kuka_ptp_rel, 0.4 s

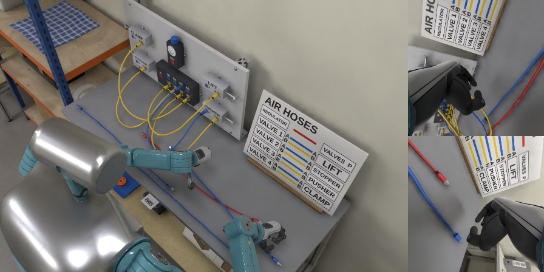R joints 37 57 -48 120 11 -87 45, 484 -369 60, 3 -47 -88, 100 -6 7, 5, tips 18 32 106, 18 62 108, 6 43 74. L joints 55 4 -60 97 -5 -107 35, 530 48 108, 14 44 -89, -98 17 -7, 5, tips 17 -32 106, 18 -62 108, 6 -43 74. Torso joints 300. Base. Camera -98 -592 1337, 46 44 -77, 69 -72 0

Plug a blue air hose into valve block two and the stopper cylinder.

R: PTP_REL {A1 -4.08, A2 1.82, A3 -0.62, A4 0.09, A5 -2.62, A6 3.22, A7 2.86}
R: GRIP(5.7)
L: PTP_REL {A1 1.07, A2 -3.93, A3 0.76, A4 -8.65, A5 -2.56, A6 -1.03, A7 3.77}
